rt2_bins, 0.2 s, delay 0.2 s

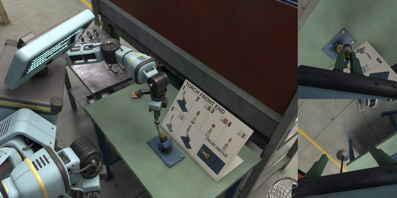R 278 -414 286, 0 0 -100, 0 100 0, 110. L 562 -42 197, 0 -1 -100, 49 87 0, 15. Base. Camera 380 -843 1090, 13 71 -69, 99 -17 0

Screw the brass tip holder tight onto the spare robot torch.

0 128 128 128 128 128 128 0 128 128 128 128 128 128 189 128 128 128
